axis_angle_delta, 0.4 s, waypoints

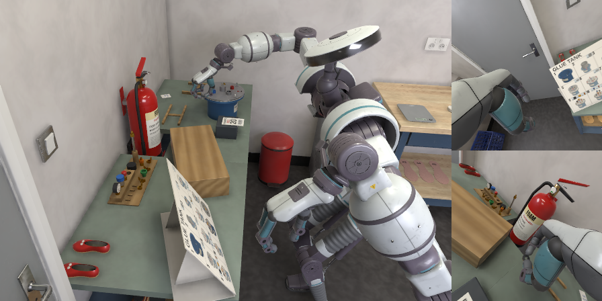R 585 -523 201, 4 2 -100, 96 27 4, 4, tips 24 39 133, 27 73 136, 9 55 84. L 417 593 383, 0 0 -100, -97 -26 0, 40, tips 21 -27 153, 30 -88 155, 6 -88 154. Base. Camera 605 1150 1006, -7 -83 -56, -100 7 3

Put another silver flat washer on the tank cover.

right position: -4.3 -14.6 1.7; rotation: -0.04 0.05 -1.00 9.4; gripper: 0.0; thumb: 0.1 0.3 -0.2; index: 0.1 -0.3 -0.2; middle: 0.0 0.0 0.0
left position: 0.0 0.0 0.0; rotation: 0.87 0.50 0.05 0.1; gripper: 4.1; thumb: 0.0 0.0 0.0; index: 0.0 0.0 0.0
base: 0.0 0.0 0.0
